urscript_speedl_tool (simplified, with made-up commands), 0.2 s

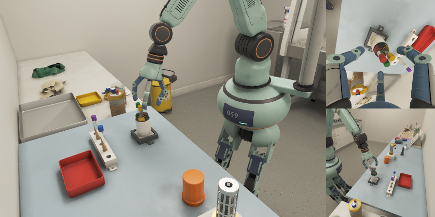R -84 405 826, -27 95 -18, -85 -32 -41, 84, tips 0 -50 147, 43 25 147, -44 25 147. Base. Camera 554, -2 47 88, 100 5 0

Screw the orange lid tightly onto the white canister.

speedl(in_tool([0.058, 0.033, -0.089, 0.02, -0.02, -0.42]), a=5)
rq_move(103)
set_thumb([0.000, 0.000, 0.000])
set_index([0.000, 0.000, 0.000])
set_middle([0.000, 0.000, 0.000])
set_base([0.000, 0.000, 0.00])
